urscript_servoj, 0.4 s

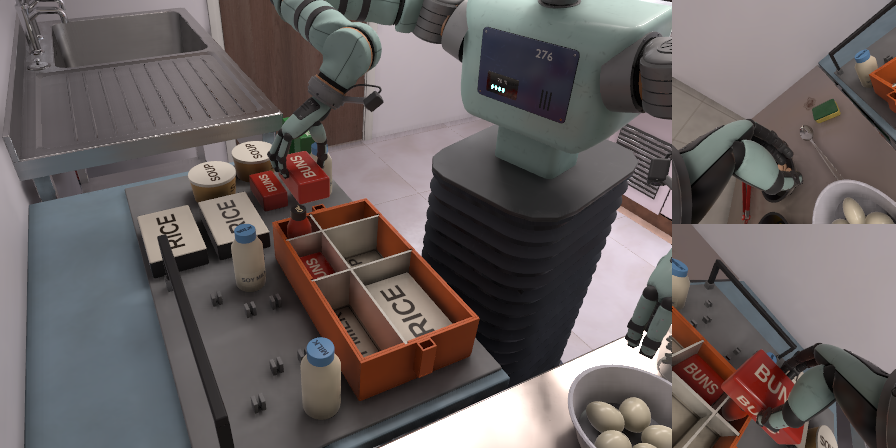R joints 96 60 -81 120 92 -103 131, 493 -140 217, -1 -1 -100, 97 -25 0, 50, tips 13 6 105, 17 68 105, 3 69 105. L joints 85 109 -79 121 94 -60 62, 459 403 251, 0 0 -100, -100 -9 0, 19, tips 13 -23 105, 18 -55 105, 3 -56 105. Torso joints 250. Base. Camera 937 476 649, -52 -62 -59, -77 64 0
servoj([1.6768, 1.0453, -1.4162, 2.0967, 1.6143, -1.8008, 2.2842]) # right
rq_move(96) # right
set_thumb([0.013, 0.006, 0.105]) # right
set_index([0.017, 0.068, 0.105]) # right
set_middle([0.003, 0.069, 0.105]) # right
servoj([1.4797, 1.8965, -1.3844, 2.1064, 1.6467, -1.0493, 1.0875]) # left
rq_move(194) # left
set_thumb([0.013, -0.023, 0.105]) # left
set_index([0.018, -0.055, 0.105]) # left
set_middle([0.003, -0.056, 0.105]) # left
set_torso([0.250])
set_base([0.000, 0.000, 0.0000])

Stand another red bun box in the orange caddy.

servoj([1.7088, 0.8408, -1.4356, 1.9251, 1.6142, -1.8191, 2.3272]) # right
rq_move(142) # right
set_thumb([0.014, 0.026, 0.103]) # right
set_index([0.017, 0.055, 0.103]) # right
set_middle([0.003, 0.062, 0.104]) # right
servoj([1.4798, 1.8974, -1.3843, 2.1075, 1.6471, -1.0488, 1.0875]) # left
rq_move(193) # left
set_thumb([0.013, -0.024, 0.105]) # left
set_base([0.000, 0.000, 0.0001])
